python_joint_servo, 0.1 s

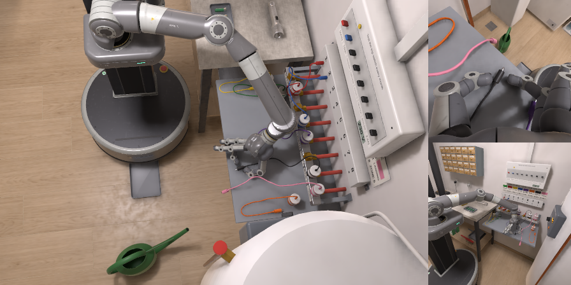R joints -81 85 -59 58 0 82 159, 560 440 9, 38 -54 -75, -75 -66 10, 28, tips 0 -26 157, 30 122 159, 0 25 160, -30 125 157. Torso joints 736. Base. Camera 955 190 1597, -30 9 -95, 11 99 6
arm.servo_j([-1.417, 1.484, -1.031, 1.007, -0.002, 1.440, 2.784])
arm.gripper.move(0.028)
arm.move_thumb(0.000, -0.026, 0.157)
arm.move_index(0.030, 0.122, 0.159)
arm.move_middle(0.000, 0.025, 0.160)
arm.move_ring(-0.030, 0.125, 0.157)
torso.move(0.736)
base.move(0.000, 0.000, 0.000)

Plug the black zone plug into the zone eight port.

arm.servo_j([-1.413, 1.481, -1.031, 1.012, -0.004, 1.438, 2.777])
arm.gripper.move(0.030)
arm.move_thumb(0.000, -0.028, 0.159)
arm.move_index(0.030, 0.125, 0.157)
arm.move_middle(0.000, 0.026, 0.160)
